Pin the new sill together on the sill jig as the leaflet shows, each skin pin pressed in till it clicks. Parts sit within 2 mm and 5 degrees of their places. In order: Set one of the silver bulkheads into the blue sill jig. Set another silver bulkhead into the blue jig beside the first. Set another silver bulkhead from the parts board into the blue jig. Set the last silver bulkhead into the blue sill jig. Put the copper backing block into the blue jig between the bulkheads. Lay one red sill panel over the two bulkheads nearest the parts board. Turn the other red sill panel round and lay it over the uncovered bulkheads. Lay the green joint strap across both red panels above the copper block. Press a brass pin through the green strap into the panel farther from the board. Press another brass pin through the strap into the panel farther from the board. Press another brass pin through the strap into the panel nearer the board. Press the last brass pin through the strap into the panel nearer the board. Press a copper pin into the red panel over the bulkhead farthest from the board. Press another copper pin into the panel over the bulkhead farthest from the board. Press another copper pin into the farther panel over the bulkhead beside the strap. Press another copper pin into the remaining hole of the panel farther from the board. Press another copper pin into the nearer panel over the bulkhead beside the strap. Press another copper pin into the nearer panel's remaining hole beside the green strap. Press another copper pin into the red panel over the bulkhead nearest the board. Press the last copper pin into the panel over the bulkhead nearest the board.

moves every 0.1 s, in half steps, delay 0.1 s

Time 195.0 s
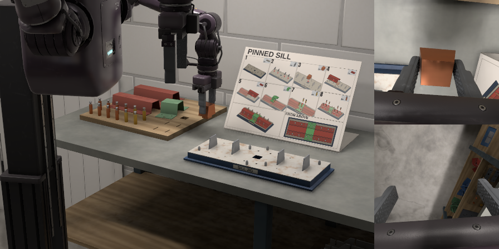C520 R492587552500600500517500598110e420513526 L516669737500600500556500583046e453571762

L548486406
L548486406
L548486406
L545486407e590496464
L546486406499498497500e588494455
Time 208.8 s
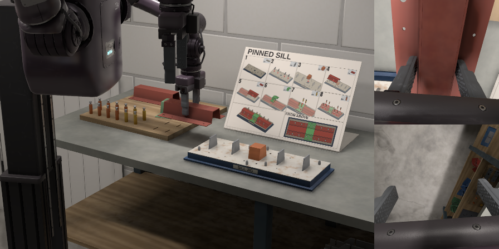C520 R492587552500600500517500598110e420513527 L503667728500600500555500583052e445570762

L558498407
L558498407
L557498409
L557498409
L554498412498500499500e603502450
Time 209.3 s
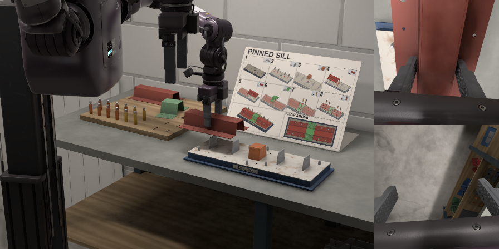C520 R493587552500600500517500598110e420513527 L520668703500600500555500583052e476572755

L545498426
L533502445
L514516471
L502524492
L497522503
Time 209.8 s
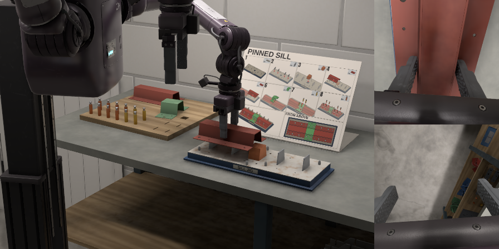C520 R492587552500600500517500598110e419513527 L528673691500600500555501584052e490574747

L497514501
L498506499
L498498499
hold
hold
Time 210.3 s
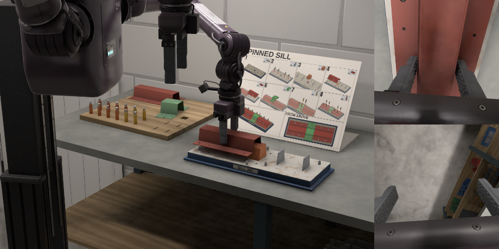C520 R492587552500600500517500598110e419513527 L528675691500600499555501583052e490575747

hold
hold
L498494499
hold
L498494499
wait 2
L498498499
L498502499503498499500
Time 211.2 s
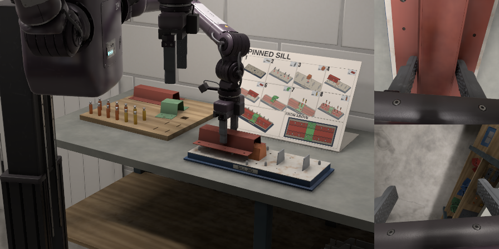C520 R492587552500600500517500598110e419513527 L528675691500600499555501583052e490575747

L496508499
L496512499500500500500
L498510499
L498508499
L498508499
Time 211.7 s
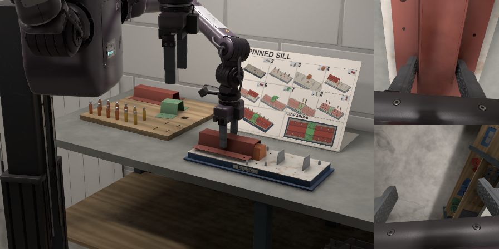C520 R492587552500600500517500598110e419513527 L528679691500600500555500584052e492576746

L498506499
L496502499
hold
hold
L498500499500500500526
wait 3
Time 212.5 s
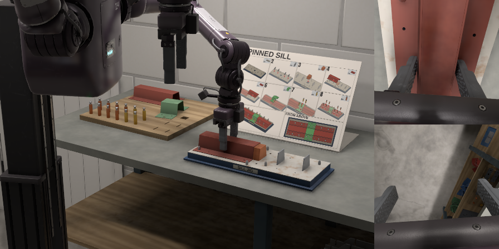C520 R492587552500600500517500598110e420513527 L528681691500600500554500584052e492577745

hold
L497500501
hold
hold
hold
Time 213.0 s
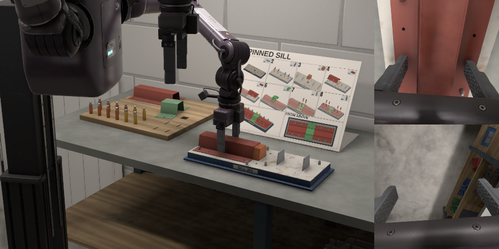C520 R492587552500600500517500598110e420513527 L528681691500600500554500584078e492577745

hold
hold
Le511484493
Le516474489
L498498499e516472489
Le517472487
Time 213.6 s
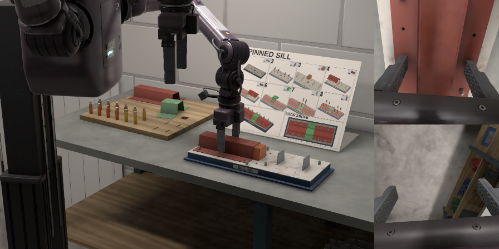C520 R492587552500600500517500598110e419513527 L528681691500600500554500584078e494572744

Le518472485
Le516472482
hold
hold
hold
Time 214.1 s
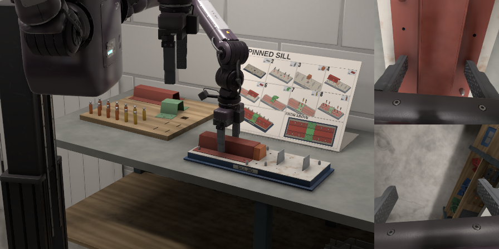C520 R492587552500600500517500598110e420513527 L528681691500600500554500584078e497567742

L498496499
L498476499
L497454503e482496517
L491444514e464504532
L483444532e451502539
L472454560
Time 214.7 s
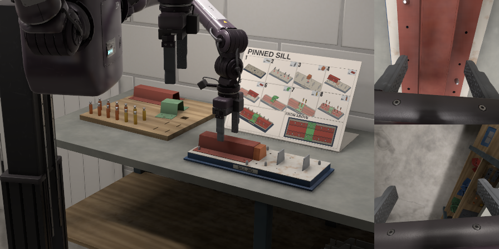C520 R492587552500600500517500598110e420513527 L527670694500600500554500584078e488567748

L464468583
L459482594
L457488598
L457494598
L456496597
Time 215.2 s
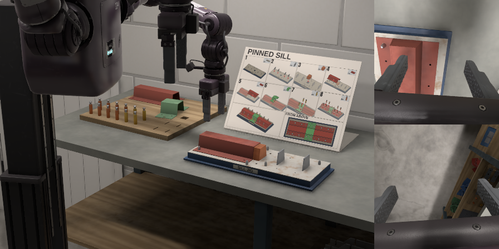C520 R492587552500600500517500598110e420513527 L516665720500600499555500584078e460571761

L456496597e408514512
L457496598e420496505
L457496598502502501500e430480502
L458496596e437478498
Re500500500 L458496596e447472495
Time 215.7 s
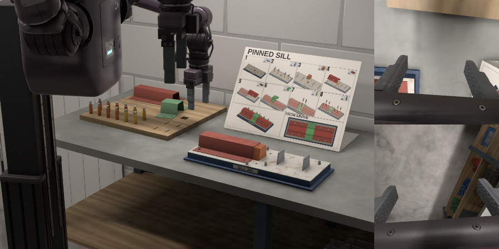C520 R492587552500600500517500598110e420513527 L504664747500600500555500583078e436570761

L458496596e451474495
L457496598
L458496596
L456496595
L458496596501502498500
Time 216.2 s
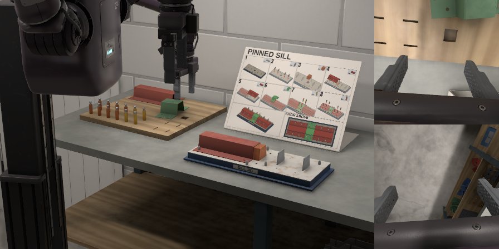C520 R492587552500600500517500598110e420512527 L492663774500600500555500583078e426565759

L457496598e490496497
L458496596e498500499
L456496595e506500502
L456496595
L458496596
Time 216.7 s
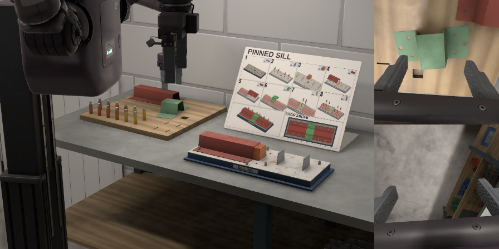C520 R492587552500600500517500598110e420512527 L480663801501600499556500583078e426564759

L458496596
L458498596
L457504593
L459508586
L466510573
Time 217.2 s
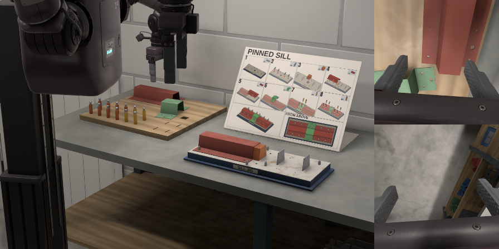C520 R492587552500600500517500598110e420512527 L469664827501600499556500583078e443566762

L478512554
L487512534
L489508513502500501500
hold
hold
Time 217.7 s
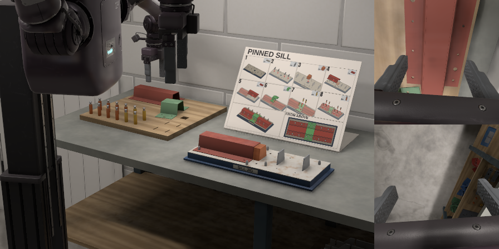C520 R492587552500600500517500598110e420512527 L465667836500600500556500583078e452571762

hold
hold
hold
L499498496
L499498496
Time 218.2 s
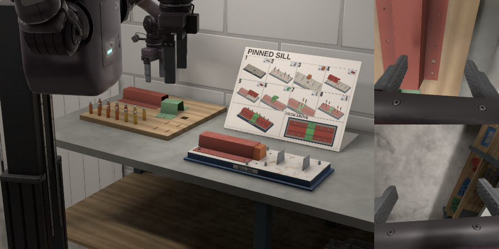C520 R492587552500600500517500598110e420512527 L465667835500600500556500583078e452571762

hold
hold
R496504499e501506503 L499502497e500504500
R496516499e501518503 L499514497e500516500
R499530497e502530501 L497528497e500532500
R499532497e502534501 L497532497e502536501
